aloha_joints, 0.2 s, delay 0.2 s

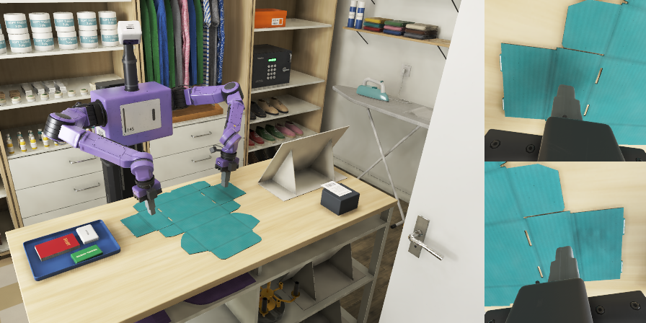R joints 108 39 58 87 -46 -80 61, 563 -199 67, -1 12 -99, 1 -99 -12, 0. L joints 108 35 59 87 -46 -78 66, 559 161 66, -1 -12 -99, 1 -99 12, 0. Torso joints 743. Base. Camera 1767 -795 923, -68 59 -44, 64 77 4
[1.880, 0.610, 1.024, 1.516, -0.801, -1.360, 1.147, 0.00, 1.886, 0.686, 1.014, 1.511, -0.798, -1.390, 1.056, 0.00, 0.743, 0.000, 0.000, 0.000]

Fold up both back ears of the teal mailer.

[1.741, 0.393, 1.037, 1.049, -0.744, -1.485, 0.986, 0.00, 1.757, 0.428, 1.000, 1.048, -0.737, -1.479, 0.917, 0.00, 0.743, 0.000, 0.000, 0.000]
